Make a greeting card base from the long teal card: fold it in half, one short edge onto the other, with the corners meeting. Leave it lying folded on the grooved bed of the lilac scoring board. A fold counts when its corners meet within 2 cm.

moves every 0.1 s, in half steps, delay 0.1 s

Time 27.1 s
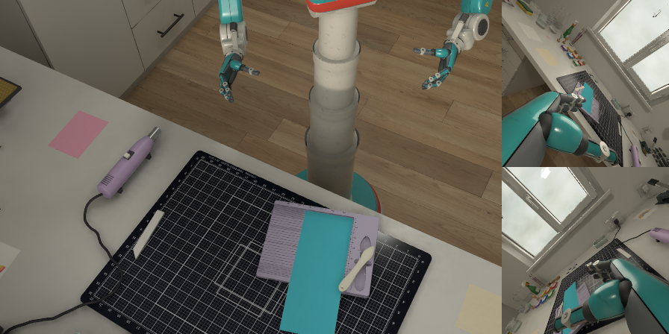C554 R474721466560494420422520440063t510492581i514569582m503570583r492570580l481569568e469679534 L570721470403493478482465592063t510508581i514431582m503430583r492430580l481431568e608680529

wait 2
R503504492502498500500
R512510479
R520518465506496501500
R529524452508492503500 L498498500
R537526439511490505500
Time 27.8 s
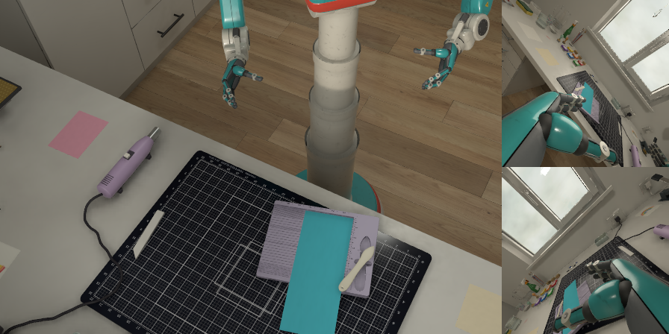C554 R476724462561496421423521439063t510492581i514569582m503570583r492570580l481569568e470682532 L570721470403493478482465592063t510508581i514431582m503430583r492430580l481431568e608680529

R546526426511486507500
R555522415513482509500
R562518406513480511500
R567510400514476515500
R571500397512474519500
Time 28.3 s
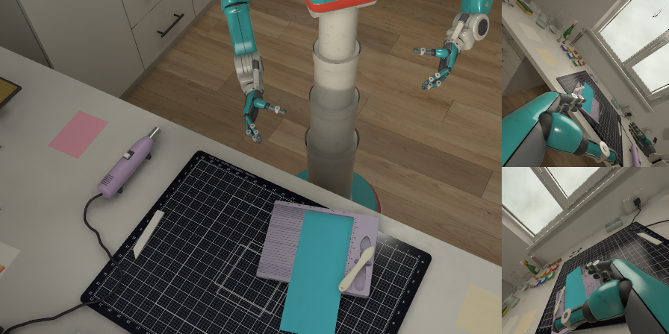C554 R489730441572509431431523431063t510492581i514569582m503570583r492570580l481569568e472691517 L570721470403493478482465592063t510508581i514431582m503430583r492430580l481431568e608680529

R571490395513472525500
R569478396511470529500
R563464400510468533500e510498396
R556452405508468537500e515488398
R548440412507470542500
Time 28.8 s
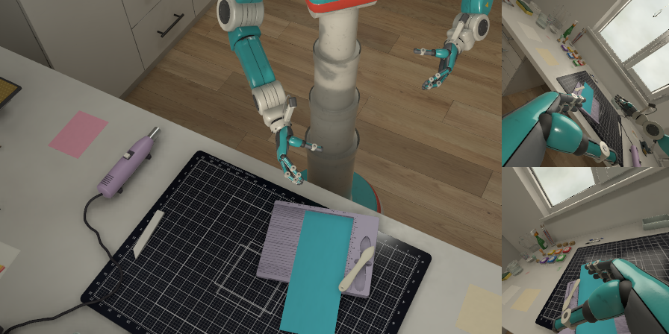C554 R508727413582534454446517417063t510492581i514569582m503570583r492570580l481569568e475695492 L570721470403493478482464592063t510508581i514431582m503430583r492430580l481431568e608680529

R535432420505472544500
R522424429505476544500
R509420439505480544500
R500416450505484544500
R491414459505486540500
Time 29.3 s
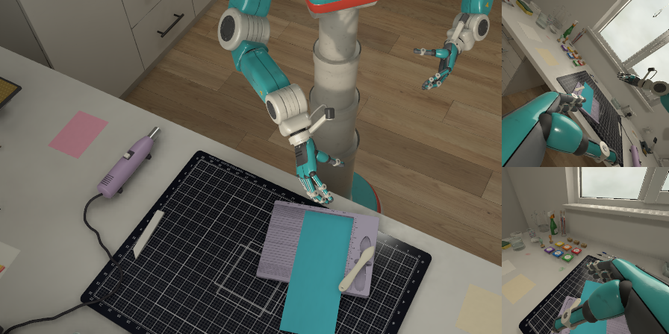C554 R516710392570567476464505407063t510492581i514569582m503570583r492570580l481569568e477686467 L570721470403493478482465592063t510508581i514431582m503430583r492430580l481431568e608680529

R484418468504490538500
R481422476504494534500
R480428484503496530500
R479438490503496524500
R481450496502498518500
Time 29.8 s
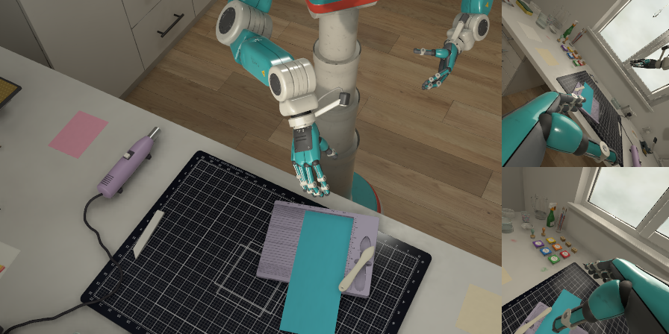C554 R512690383545588485471499404063t510492581i514569582m503570583r492570580l481569568e479672454 L570721470403493478482465592063t510508581i514431582m503430583r492430580l481431568e608680529

R484462500502500514500
R490476501501500508500
R494488503500500504500
hold
hold
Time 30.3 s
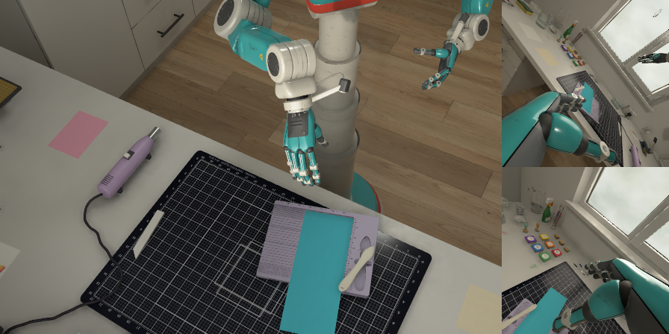C554 R508681382535593487473497404063t510492581i514569582m503570583r492570580l481569568e479666451 L570721470403493478482465592063t510508581i514431582m503430583r492430580l481431568e608680529

hold
hold
hold
R499498506
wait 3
R498502502 L498502502
R498508502e504508498 L498508502e502508496
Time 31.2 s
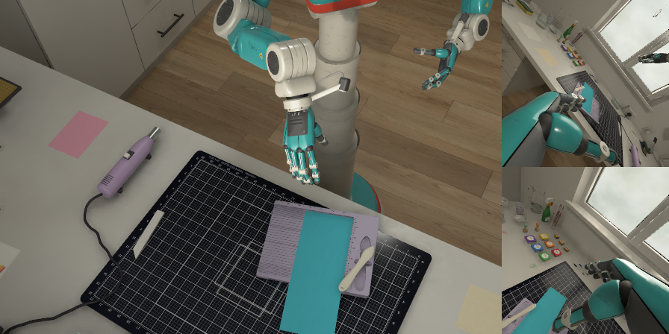C554 R508681383535593487472497404063t510492581i514569582m503570583r492570580l481569568e478666451 L570721470403493478482465592063t510508581i514431582m503430583r492430580l481431568e608680529

R498516504e506518497 L498516502e503516494
R498524504e508528497 L500524502e505524493
R498532502e508536497 L500532502e503530494
R500540502e508542497 L498538502e501538494
R500546504e508546499 L498546502e499544492
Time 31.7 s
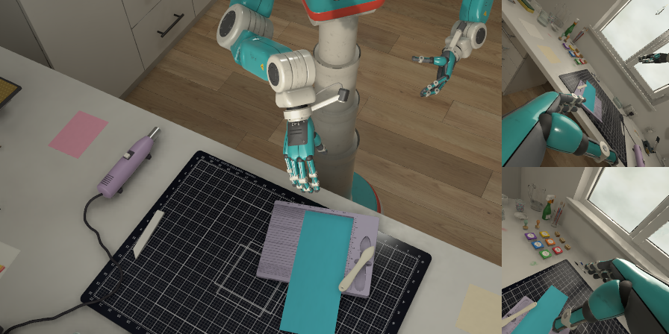C554 R508688383535593487473497404063t510492581i514569582m503570583r492570580l481569568e479673451 L570728470403493478482465592063t510508581i514431582m503430583r492430580l481431568e608685528

R498546504e508548499 L498548502e499544492
R498544502e506546497 L498544502e501542494
R498542502e506544497 L500542502e502542496
R498542504e506544497 L500542502e502542496
R498542504e506544497 L498542502e502542496
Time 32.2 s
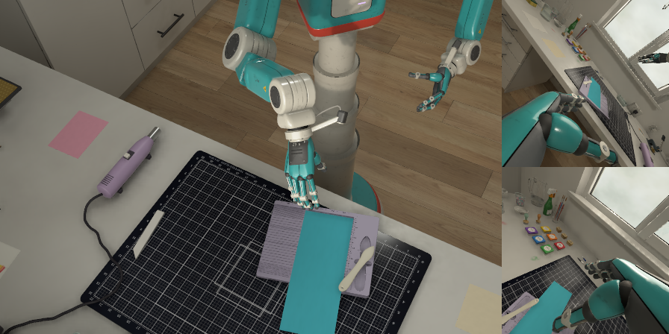C554 R508701383535593487473497404063t510492581i514569582m503570583r492570580l481569568e480685452 L570740470403493478482465592063t510508581i514431582m503430583r492430580l481431568e608696527

R498538502e506542495 L498538502e504540496
R498538502e506542495 L498538502e504540496
R498538502e504542496 L498538502e504540496
R498542504e504544496 L498540502e502542496
R498540504e506542495 L500540502e502542496
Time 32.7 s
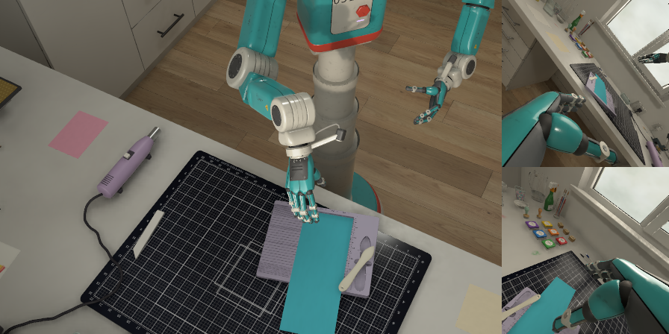C554 R508712383535593487473497404063t510492581i514569582m503570583r492570580l481569568e480698451 L570751470403493478482465592063t510508581i514431582m503430583r492430580l481431568e609707526

R498538502e506542495 L500540502e502540496
R500540502e506542495 L498542502e502542496
R500540504e504544496 L498540502e502542496
R498542504e504544498 L498542502e502542496
R498542502502500500500e506542495 L498540502e502540496
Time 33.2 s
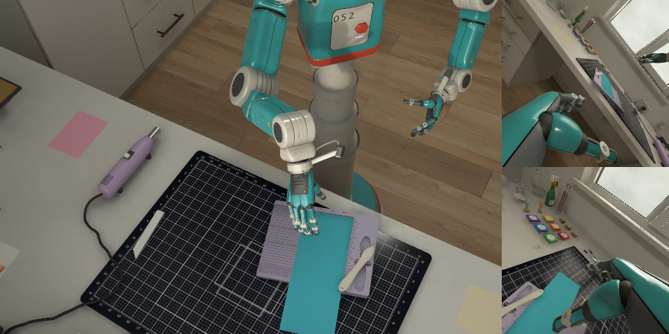C554 R508723383535593487473497404063t510492581i514569582m503570583r492570580l481569568e480710451 L570763470403493478482465592063t510508581i514431582m503430583r492430580l481431568e609718526

R498538502e506542495 L498538500e504538496
R498538502e504544496 L500538500e504540496
R498542502e504546498 L500542502e504542496
R500542502e504546498 L498542502e502542496
R500540504e504546498 L498540502e502540496
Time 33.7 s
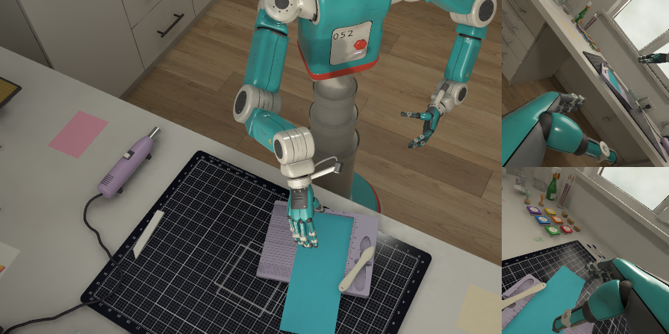C554 R508735383535593488473498404063t510492581i514569582m503570583r492570580l481569568e481722450 L570774470403493478482465592063t510508581i514431582m503430583r492430580l481431568e610729525

R498540504e504546498 L500542502e502542496
R498542502e504546498 L500542502e501542494
R498538502e504544496 L498538502e504540496
R498540502e504546496 L498540502e504540496
R498542502e504548496 L498542502e503542494
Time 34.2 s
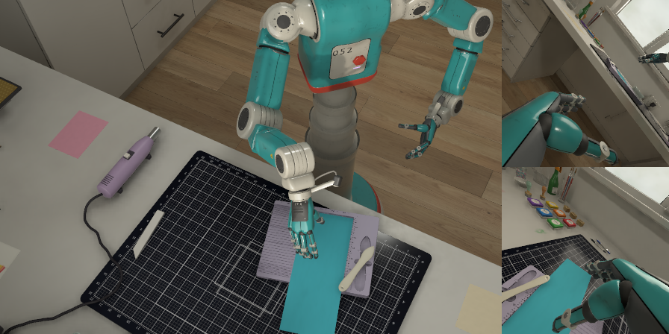C554 R508745383535593488473498404063t510492581i514569582m503570583r492570580l481569568e481735450 L570784470403493478482465592063t510508581i514431582m503430583r492430580l481431568e610740524

R498540502e504548496 L500540500e504542496
R498534502e503546494 L500534500e506538497
R500526502498500500500e505540493 L498528502e508532497
R500518504e506528495 L498520502e506522495
R498510504e506516497 L498512502e502512496
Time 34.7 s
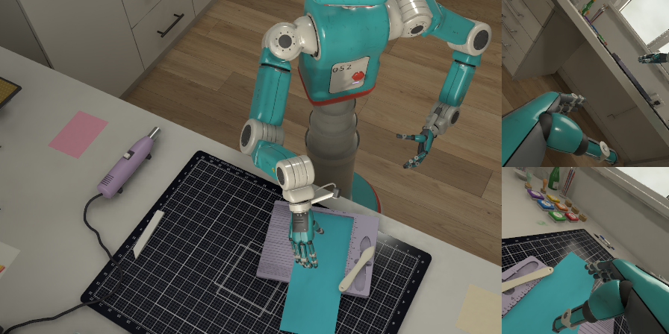C554 R508755383535593488472497404063t510492581i514569582m503570583r492570580l481569568e482747449 L570794470403493478482465592063t510508581i514431582m503430583r492430580l481431568e612750524

hold
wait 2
Rt500499500i500502500
Rt500494498i500507497m500504498r500502499
Rt500488493i500513492m500511494r500508496l500504497
Rt499485490i500516489m500513492r500514492l499509493
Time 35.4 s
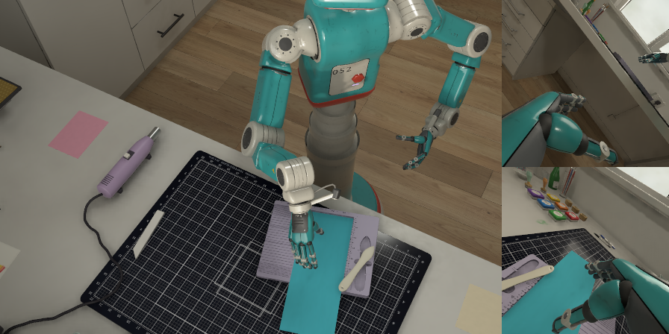C554 R508756383535593487473497404063t510491581i514571582m503570582r492570580l481569568e482750449 L569796470403493478482465592063t510508581i514431582m503430583r492430580l481431568e612751523

Rt499488490i500513490m500513490r500515490l499511490
Ri500508493m500509493l498512488
Rt499497497i500504495r500506495
Rt501499499i500502497
Ri500502497l499503496
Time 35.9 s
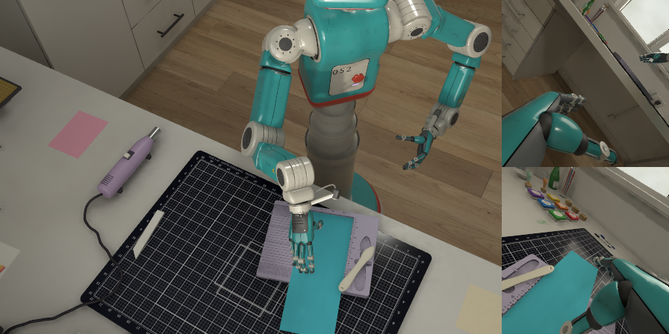C554 R508756383535593487472497404063t509476570i514586573m502587571r492587570l480580558e482750449 L569796470403493478482465592063t510508581i514431582m503430583r492430580l481431568e612751523

Ri500502497
Ri500502497
Ri500502497
Ri500502497
Ri500502497
Ri501501497
R500508500
R500534496500498500500
R501560492500496498500
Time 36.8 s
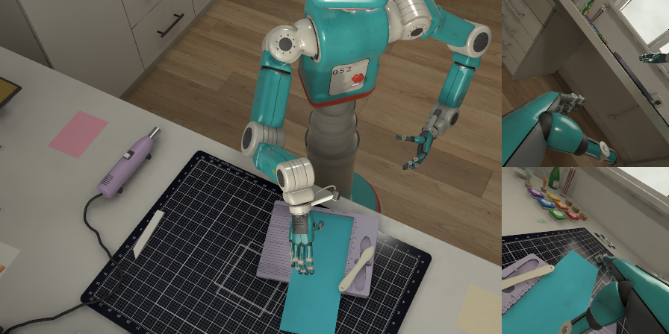C554 R508758383535593487473497404063t510475570i514586571m502587571r492588569l480583555e482750449 L569796470403493478482465592063t510508581i514431582m503430583r492430580l481431568e612751523

R501570492
R499568492500498500500
R500554496
R500538500
R498522502
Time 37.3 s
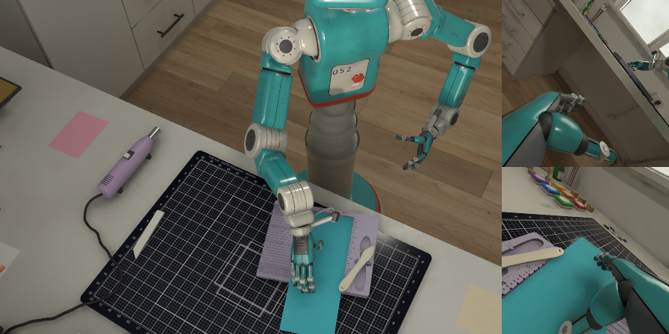C554 R509774380536593488475498403063t510475570i514587570m502587571r492588569l480583555e484754452 L569796470403493478482465592063t510508581i514431582m503430583r492430580l481431568e612751523

R498512502
R498508502
R498506502
L500498500
hold
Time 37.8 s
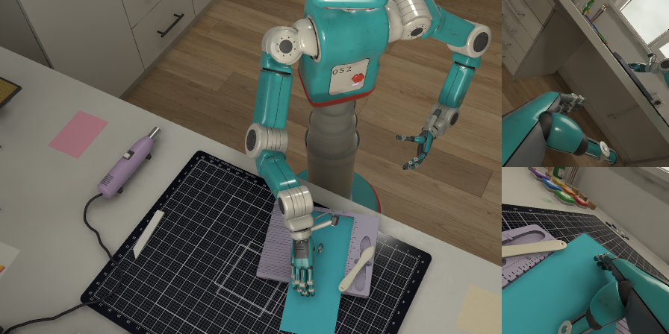C554 R508777380536593488475498403063t511475569i514587570m502587571r492588569l480583555e484755453 L569796470403493478482465592063t510508581i514431582m503430583r492430580l481431568e612751523

hold
R500502504498500500500
R500502502
R497504492502500500500t498500500
R496506482506500497500
R496506478506500497500
R494504479506500499500t497501501r499499499
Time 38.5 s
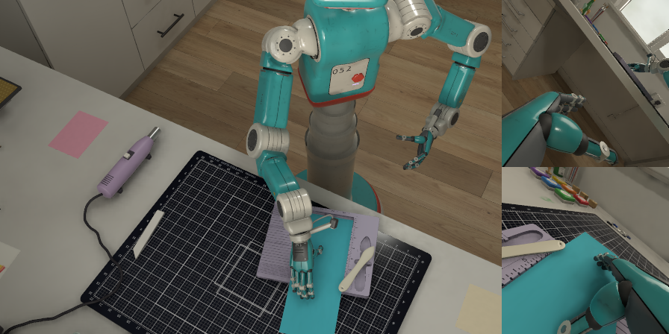C554 R508777379537593491475500403063t512475569i514587570m503587571r492588568l480583555e485753451 L570796470403493478482465592063t510508581i514431582m503430583r492430580l481431568e612751523

R494504483
R493504489502500502500t496501501r499499500
R482504498505500511500
R470504505511498523500
R467504510511498527500r499499502
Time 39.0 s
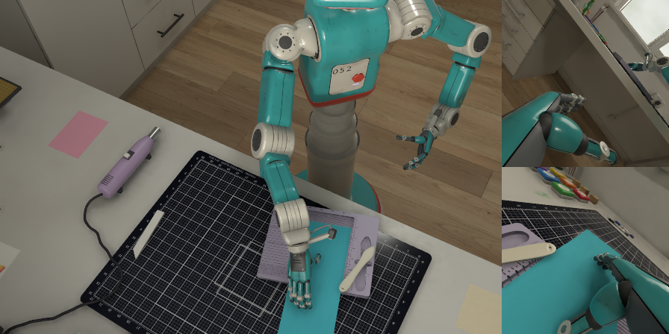C554 R506778375534594495475504403063t512475570i514587570m503588570r492589567l480583555e488748446 L570796470403493478482465592063t510508581i514431582m503430583r492430580l481431568e612751523

R469504510509498525500t495501500
R471504509507498525500m498499501r499498502
R469506510507498525500
R467506510509496527500
R465504510509496529500m498499501r500501500
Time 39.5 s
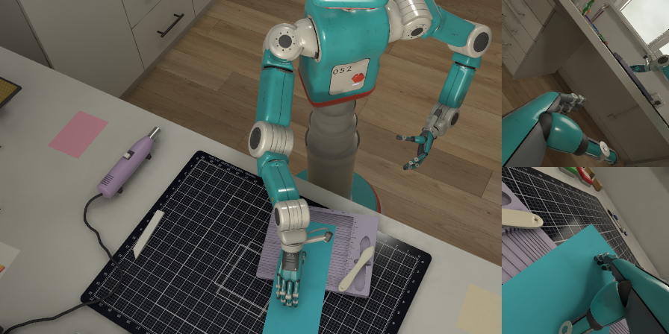C554 R498778376511599504476506403063t510475569i514587570m504589570r491588569l480583555e486746445 L570796470403493478482465592063t510508581i514431582m503430583r492430580l481431568e612751523

R475504509506498519500m498498502
Rm498498502
R494504505500500502500i500500501m498498502
hold
Rt499500501m498497502
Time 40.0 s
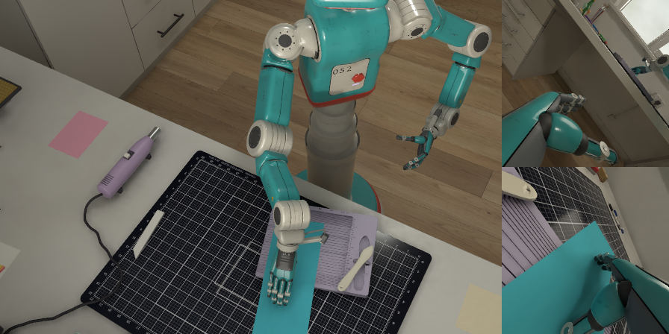C554 R493778377497600508477507403063t508475569i514587570m503589570r491589569l480583555e486745445 L570796470403493478482465592063t510508581i514431582m503430583r492430580l481431568e612751523

hold
Rt500500501
R498506504498500500500
R498506504496500500500
R498506504496500500500m500497502
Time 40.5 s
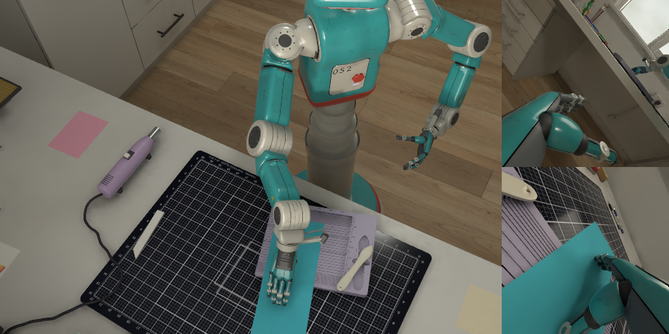C554 R493778378497600508477507403063t508475570i514588570m502588571r491589569l480583555e486745445 L570796470403493478482465592063t510508581i514431582m503430583r492430580l481431568e612751523

R498506504t501503503i500495504m501494505r500494504l501497504
Rt501506505i500497502m501498501r500493505l501496505
Rt502514509i500492505m501495502
Rt502525512i500486506m501491503r500496503l501497503
Rt502529513i500484507m501490503
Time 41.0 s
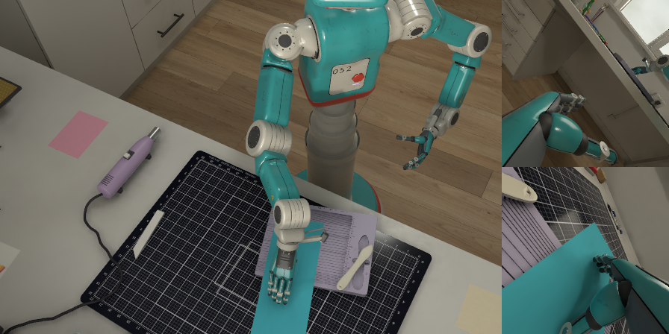C554 R493778378496600507477506403063t508475570i514585572m502586572r491583573l481579559e485745445 L570796470403493478482465592063t510508581i514431582m503430583r492430580l481431568e612751523

Rm501492503
Rt503527512i500487505m501494502
Rt503527511i500488504m500496502r500499500l500499501
Rt503527511r500498501
Ri499490504m500498502
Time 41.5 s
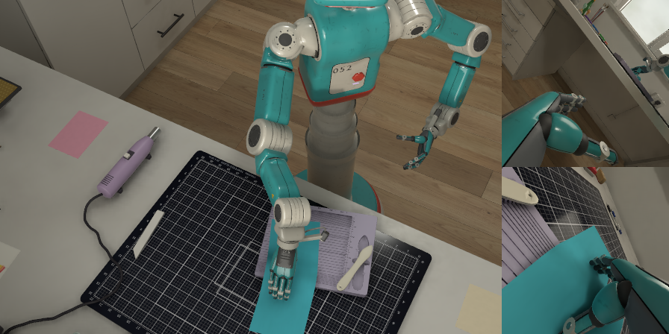C554 R493777378496600507477506403063t507481573i514578576m502578575r491580575l481577561e486745445 L570796470403493478482465592063t510508581i514431582m503430583r492430580l481431568e612751523

Rt503523509i500492504r500498502l500498501
Rt503518507i500495502m500501501r500498501l500498502
Rt503513505i500498501m500502500r500498501
Rt503511505i500499501m500502501r500497501l500498502
Rt503508504i500500501
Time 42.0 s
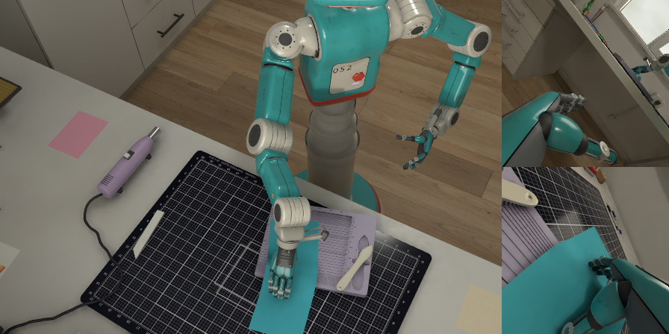C554 R493777378497600507477507403063t507481575i514576577m502576577r492577576l481575563e486744445 L570796470403493478482465592063t510508581i514431582m503430583r492430580l481431568e612752523

Rt503506503i500499501m500501501r500498501l500498501
Ri500499501r500498502l500498501
Rt502507503i500497501m500498501
R496512500t502515506i500493503m500496502
R496508500t503525507i500488504m500493502
R498502500498500500500t503529507i500487504m500492502
R498496500t503530507i500488504m500492502r500498501
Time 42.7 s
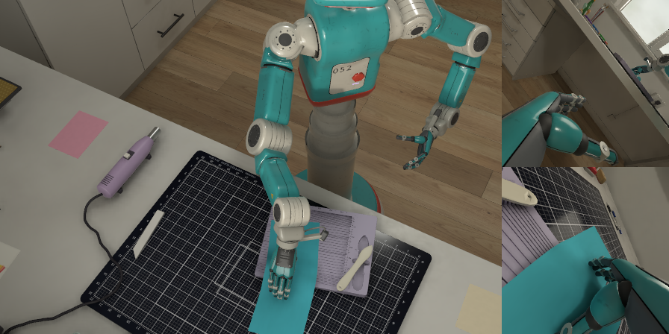C554 R493777378497600508477507403063t508482576i514576578m502578578r492576578l481572565e485744445 L570796470403493478482465592063t510508581i514431582m503430583r492430580l481431568e612752523

R498490502t503529506i500489503r500498501l500499501
R496488504t503526504i500490503m500496502r500498501
R496486504496500500500t502522501i500490502m500497501r500497501l500498502
R496480504t501522499i499486504m500492503r500493501l500494504
R499474506496502498500t501518499r500493501
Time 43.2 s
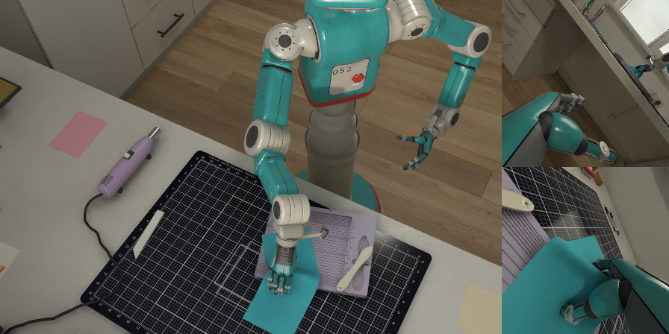C554 R493774378497600507477506403054t510504583i514567581m502570580r492573579l481571566e485744445 L570796470403493478482464592063t510508581i514431582m503430583r492430580l481431568e612751523

R499472506494502499500t501516499i499487503m500491502r500492500l501493504
R499470506494500501500t502516495i500484498m500489500r500489500l501490504
R499468506494500501500t501515494i500483497m500488499r500489500l500491503
R499466506494500499500t502517490i500481494m500484498r500483500l500484501
R501466506492500499500t501517489i500481493m500482497r500481500l500481500
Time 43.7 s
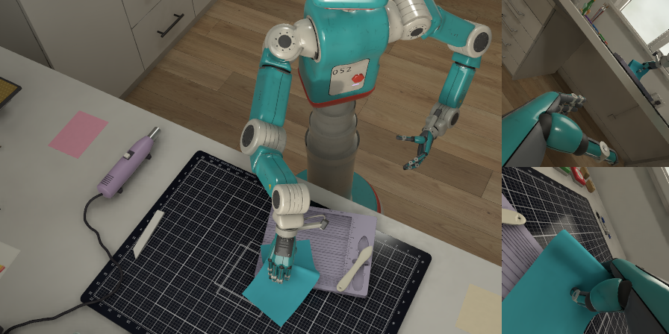C554 R493767378497600503476502403019t511525582i513551584m502557583r492560580l482561571e482744445 L570796470403493478482465592063t510508581i514431582m503430583r492430580l481431568e612751523

R501466508492500499500t501513492i500485495
R499468508492500499500
R499468508492500499500t501511494i500488496m501495499r500496500l501496500
R501468508490500499500t501512493i500487495r500497500
R501466508490500499500m501495499r500497500l500498500
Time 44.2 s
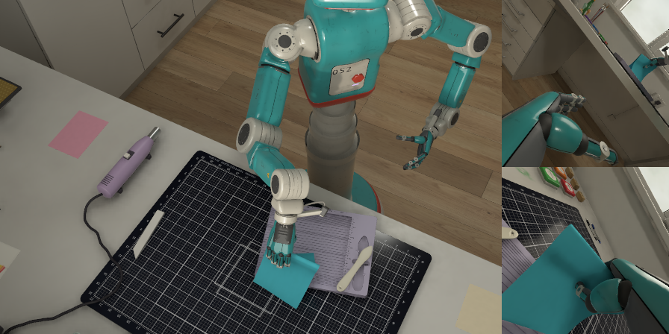C554 R493757380497600495476495403000t512532578i513541582m502540581r492539580l482540572e480743446 L570796470403493478482465592063t510508581i514431582m503430583r492430580l481431568e612751523

R499468508490500499500t501513492i499486494m500494498r500497500l500498500
R499468508490500499500l500498500
R499470508490498499500t501514492
R501472508490498499500i502485494r500499500l500499500
R501476508490500499500l500499500
